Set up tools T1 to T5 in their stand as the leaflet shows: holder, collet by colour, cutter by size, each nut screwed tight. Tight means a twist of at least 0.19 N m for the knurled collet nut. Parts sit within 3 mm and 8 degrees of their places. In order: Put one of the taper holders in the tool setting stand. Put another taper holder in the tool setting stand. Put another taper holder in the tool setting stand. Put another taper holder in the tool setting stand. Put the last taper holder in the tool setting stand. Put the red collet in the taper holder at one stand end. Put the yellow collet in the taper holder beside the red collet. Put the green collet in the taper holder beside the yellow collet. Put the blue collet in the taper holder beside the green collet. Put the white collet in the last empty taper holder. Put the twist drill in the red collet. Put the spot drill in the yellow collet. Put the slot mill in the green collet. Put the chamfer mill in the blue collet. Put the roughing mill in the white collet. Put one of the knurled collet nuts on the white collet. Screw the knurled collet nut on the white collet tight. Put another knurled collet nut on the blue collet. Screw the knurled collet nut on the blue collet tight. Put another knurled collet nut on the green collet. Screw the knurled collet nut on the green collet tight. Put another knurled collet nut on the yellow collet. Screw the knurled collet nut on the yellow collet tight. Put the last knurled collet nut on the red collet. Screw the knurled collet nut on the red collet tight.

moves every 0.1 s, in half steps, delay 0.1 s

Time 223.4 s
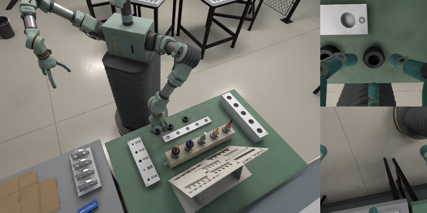C553 R344701457500600500595500468142t500418647i571541647m429541647e329614520 L497749394500600500443500418050t500533647i529483647m471483647e532634418

L500554500t500494500i495503500m504503500e510562479
L501542499t500494500i495503500m504503500e510548485
Lt500494500i495503500m505503500
L501506501t500499500i495503500m505503500
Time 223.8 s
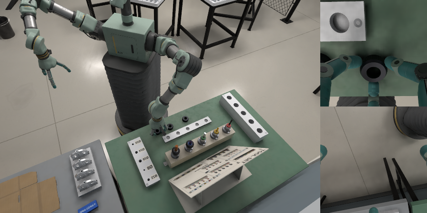C553 R344701457500600500595500468142t500418647i571541647m429541647e329614520 L497757394500600501443500418038t500526647i524486647m476486647e534642416

Li498501500m501500500
Lt500496498i496502498m505503498
Lt500491497i491504496m508505496
Lt500489496i488506495m512507495
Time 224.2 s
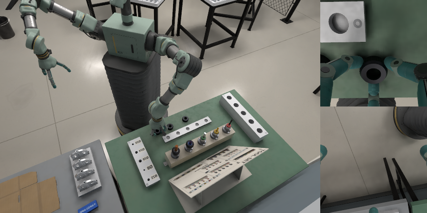C553 R344701457500600500595500468142t500418647i571541647m429541647e329614520 L497757394500600500443500418036t500526647i523487646m477487647e534642416

hold
hold
L503466503500498500500
L508430500500490500500
L521394493499466501500
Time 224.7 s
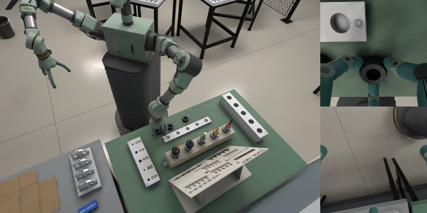C553 R344702457500600500595500468142t500418647i571541647m429541647e329614520 L498753394500600500444500417035t500525646i522487646m477487646e536639417

L538384488500438500500
L553394482500412500500
L563414478501396499500
L567436474501388499500
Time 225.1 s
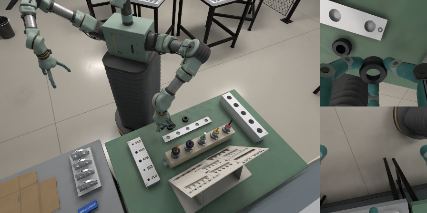C553 R344701457500600500595500468142t500418647i571541647m429541647e329614520 L506735391499600500487500401035t500525646i522487646m477487646e545628427

R500498500 L568450473501386499500
L568458473500386500500e528490526
L568460475500386500500e525492523
L568462475500386500500e518492519
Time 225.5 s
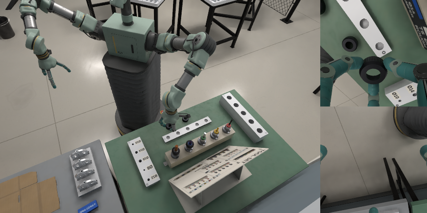C553 R344702457500600500595500468142t500418647i571541647m429541647e329614520 L518727386499600500554500416035t500525646i522487646m477487646e550625433

L568462475501386499500e510490516
L568462473500386497500e506490511
L567460474500386497500
L567460474500386497500
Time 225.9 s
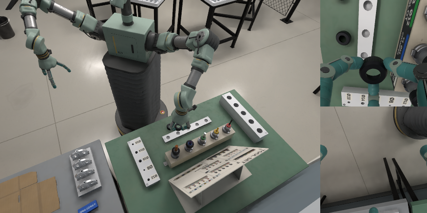C553 R344701457500600500595500468142t500418647i571541647m429541647e329614520 L530721381500600500595500470035t500525646i522487646m477487646e553623436

L568462475500386500500
L568462475500386500500
L568462475500386500500
L567460474500386500500
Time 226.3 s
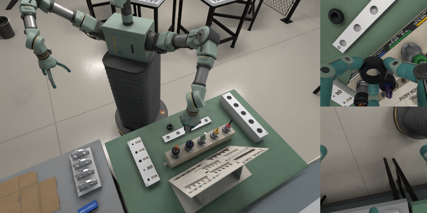C553 R344701457500600500595500468142t500418647i571541647m429541647e329614520 L542714376499600500592500538035t500525646i522487646m477487646e553622437

L567460474501386499500
L567460474500388497500
L565464475500390497500
L560472478499398499500
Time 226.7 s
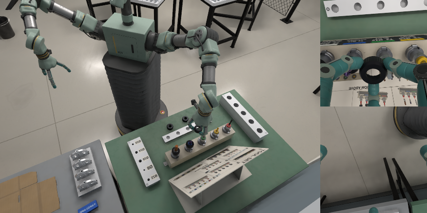C553 R344701457500600500595500468142t500418647i571541647m429541647e329614520 L553708371500600501547500588035t500525646i522487646m477487646e550621436

L550480482500414500500
L533488491500446500500
L516494496500474500500
L504496501
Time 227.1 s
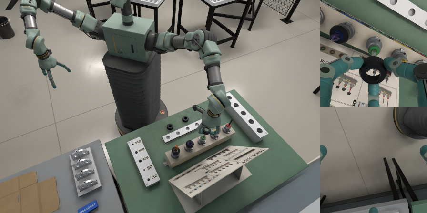C553 R344701457500600500595500468142t500418647i571541647m429541647e329614520 L560706368500600501509499600035t500525646i522487646m477487646e549623433

Lt500491497i490507495
hold
hold
hold
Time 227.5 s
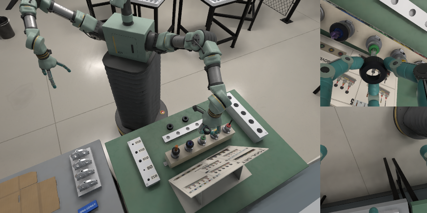C553 R344701457500600500595500468142t500418647i571541647m429541647e329614520 L560706368500600500508500600035t500525647i522488646m477487646e549623433

L497510506499500499500e506510497
L497524506
L497540506
L499548504
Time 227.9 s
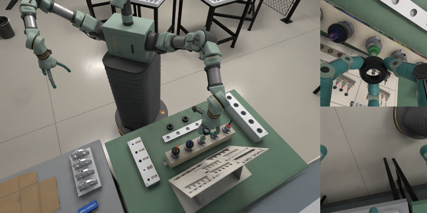C553 R344701457500600500595500468142t500418647i571541647m429541647e329614520 L560710368500600500508500600035t500525647i522488646m477487646e550624433

L499554504
L500554503
L500550503
L500544503
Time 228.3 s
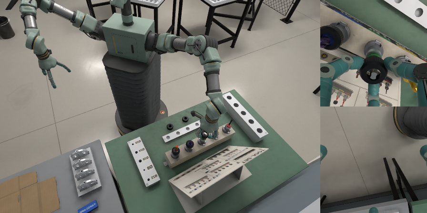C553 R344701457500600500595500468142t500418647i571541647m429541647e329614520 L560720368500600500508500600035t500525647i522488646m477487646e551629431

L499536504
L499528504
L499516504
Li490506496m510508495
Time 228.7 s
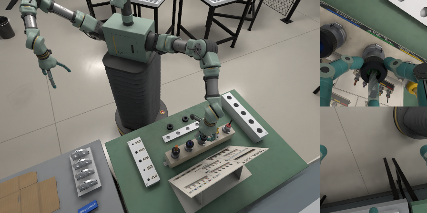C553 R344701457500600500595500468142t500418647i571541647m429541647e329614520 L560726368500600500508500600035t500525647i522488646m477487646e552632430

hold
hold
L500498503500528500500
L500498503500558500500
L500498503500592500500
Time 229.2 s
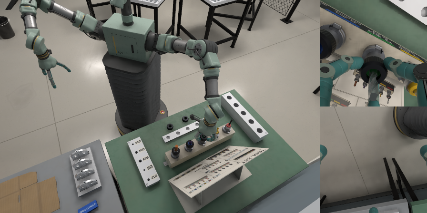C553 R344701457500600500595500468142t500418647i571541647m429541647e329614520 L560726369500600500516500599035t500525647i522487646m477488646e552632430

L500498503500614500500
L500498503500626500500
L500498503500630500500m512506496
L499498501500630500500
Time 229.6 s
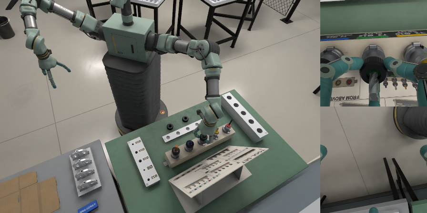C553 R344701457500600500595500468142t500418647i571541647m429541647e329614520 L560726369500600500574500567035t500525647i522487646m476488646e556634431

L499498501500632500500
L499498501500632500500
L499500501500632500500
L497498503500632500500
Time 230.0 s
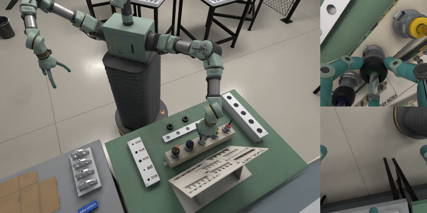C553 R344701457500600500595500468142t500418647i571541647m429541647e329614520 L560726368500600500600500494035t500525647i522487646m477488646e559636433

L497498503500632500500e516520502
L499498504500632500500
L499500504500630500500
L499500504500630500500
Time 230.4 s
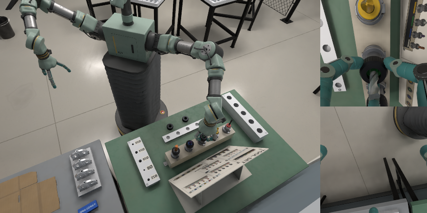C553 R344701457500600500595500468142t500418647i571541647m429541647e329614520 L560726368500600500565499424035t500525647i522488646m477488646e562639434

L499498504500632500500
L499498504500632500500
L499500504501632499500
L499500504501632499500
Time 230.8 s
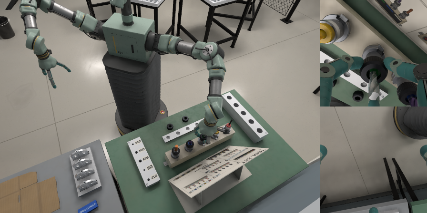C553 R344701457500600500595500468142t500418647i571541647m429541647e329614520 L560726368500600499502499400035t500525647i522488646m477488646e563640434

L499498504501632499500
L499498504500630500500i491507496m511505495
L499500504500630500500
L499500504500632500500e504514499
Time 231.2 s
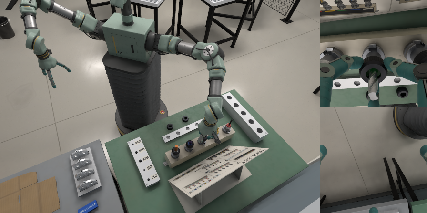C553 R344701457500600500595500468142t500418647i571541647m429541647e329614520 L560726368500600500423500436035t500525647i523488646m478487646e564641435

L500498503500632500500
L500498503500632500500i490507496m510507496
L500498503500632500500
L500498503500632500500
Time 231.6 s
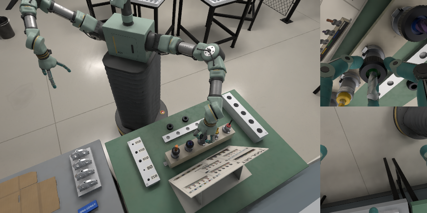C553 R344701457500600500595500468142t500418647i571541647m429541647e329614520 L560726368500600500400500510035t500525647i523488646m478487646e565643435

L500498503500624500500
L500498503500586500500
L500498503499544499500
hold
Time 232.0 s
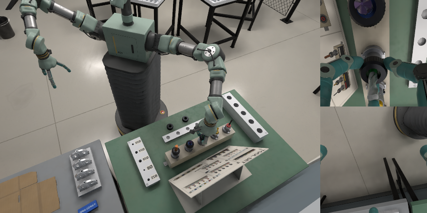C553 R344701457500600500595500468142t500418647i571541647m429541647e329614520 L560726368500600500427500568035t500525647i523488646m478487646e565643435

hold
L500498503500500500500
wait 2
Lt500493497i492505497m508505497
L500500503500494500500t500498499i497502499m503502499
L500500503500476500500t500501500i501500500m499500500
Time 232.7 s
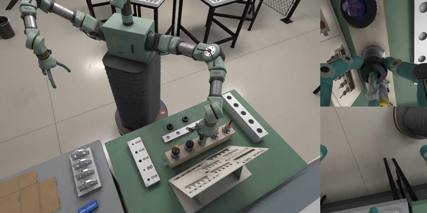C553 R344701457500600500595500468142t500418647i571541647m429541647e329614520 L560726368500600500429500570035t500525646i523488646m477487646e565643435

L500498503500452500500t500502500i502499500m498499500
L500498503500418500500t500503500i503498500m497499500e497504494
L500498503500390500500t500504500i503497500m496498500
L500496503500370500500t500505500i503497500m496498500
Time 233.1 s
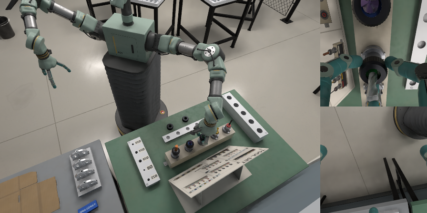C553 R344701457500600500595500468142t500418647i571541647m429541647e329614520 L560726368500600500410500543041t500528647i526486646m475486646e565644435

L500496503500364500500i502498500m498499500
L499494501500364500500t500502500m499499500
L497496503500364500500
L497496503499364499500e492494494
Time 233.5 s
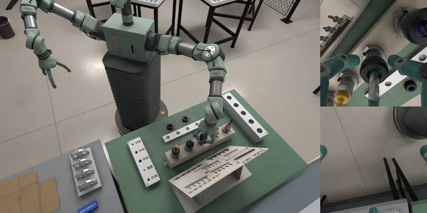C553 R344701457500600500595500468142t500418647i571541647m429541647e329614520 L560726368500600500407500464048t500533647i528484646m472484646e564642435

L499498504500364500500
L500496503500364500500
L500496503500362500500
L500496503500362500500
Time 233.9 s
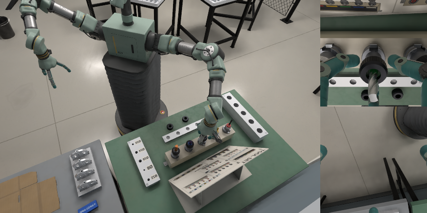C553 R344701457500600500595500468142t500418647i571541647m429541647e329614520 L560727368500600500463500407049t500533647i528484646m472484646e563641434

L499496501500364500500e490496493
L500496503500364500500
L500496503500364500500
L499496504500362500500
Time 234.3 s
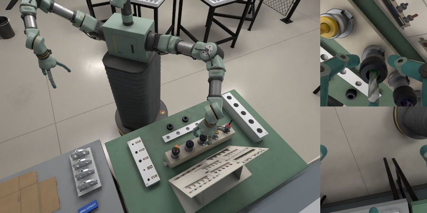C553 R344701457500600500595500468142t500418647i571541647m429541647e329614520 L560726368500600500543500410049t500533647i528484646m472484646e562639434

L499496504500364500500
L497496503501364499500
L500498503500364500500e485494490
L500498503500362500500
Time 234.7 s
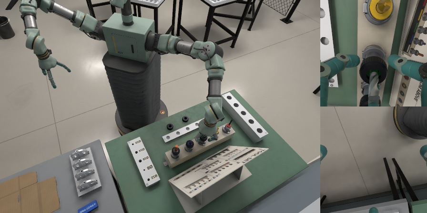C553 R344701457500600500595500468142t500418647i571541647m429541647e329614520 L560726368500600500596500471049t500533647i528484646m472484646e559637433

L500498503500362500500
L500496503500364500500
L500496503500364500500
L499496504500364500500e479490487
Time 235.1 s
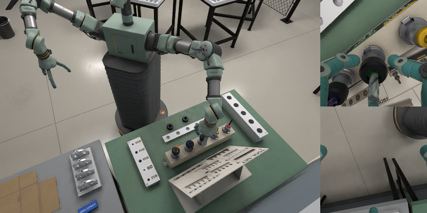C553 R344701457500600500595500468142t500418647i571541647m429541647e329614520 L560727368500600500586500551049t500533647i528484646m472484646e556635431

L497496503500370500500
L500496503500410500500
L500496503500454500500
L500496503
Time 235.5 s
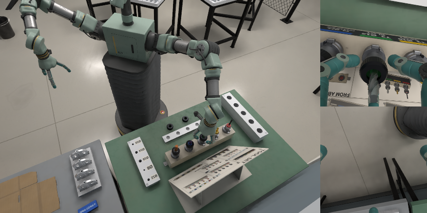C553 R344701457500600500595500468142t500418647i571541647m429541647e329614520 L560726368500600500535500594049t500533647i528484646m472484646e554633430

hold
hold
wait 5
L499496504t500495500i496502500m504502500
L499496504500504500500
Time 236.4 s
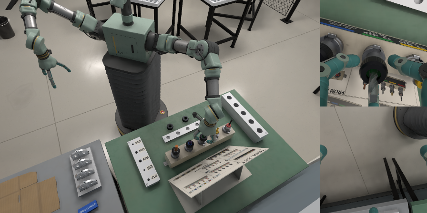C553 R344701457500600500595500468142t500418647i571541647m429541647e329614520 L560726368500600500532500595048t500533647i528484646m472484646e554633430

L497496503500524500500t500495500i496502500m504502500
L499496501500550500500t500495500i496502500m504502500
L499496501499584499500t500495500i496502500m501501500
L500498503499610499500t500500499i499501500m500499500
